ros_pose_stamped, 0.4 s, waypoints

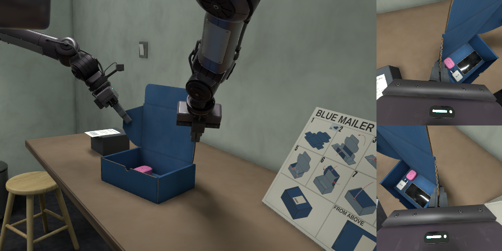R 499 -180 171, 45 44 -78, 66 -75 -4, 2. L 497 107 172, 45 -43 -78, -65 -76 5, 2. Base. Camera -241 -774 427, 74 63 -23, 65 -76 4
right_pose: {position: {x: 0.4986, y: -0.1801, z: 0.1709}, orientation: {x: -0.885, y: -0.326, z: -0.304, w: 0.136}}
right_gripper: {position: 0.0022}
left_pose: {position: {x: 0.4970, y: 0.1071, z: 0.1724}, orientation: {x: 0.888, y: -0.318, z: 0.303, w: 0.134}}
left_gripper: {position: 0.0022}
base: {forward: 0.0000, left: 0.0000, turn_left: 0.000}

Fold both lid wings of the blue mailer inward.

right_pose: {position: {x: 0.4821, y: -0.1659, z: 0.1678}, orientation: {x: -0.913, y: -0.189, z: -0.353, w: 0.075}}
right_gripper: {position: 0.0004}
left_pose: {position: {x: 0.4803, y: 0.0933, z: 0.1671}, orientation: {x: 0.915, y: -0.180, z: 0.355, w: 0.068}}
left_gripper: {position: 0.0002}
base: {forward: 0.0007, left: 0.0005, turn_left: 0.000}
